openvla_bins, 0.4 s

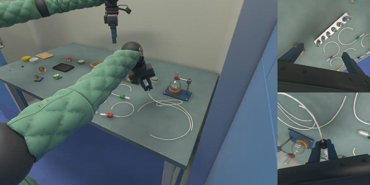R 44 -25 775, 34 63 70, -93 31 18, 19. L -134 -303 889, 1 83 56, 9 56 -82, 110. Camera 495, -1 -83 -56

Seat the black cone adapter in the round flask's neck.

104 129 133 140 132 141 0 128 128 128 128 128 128 255
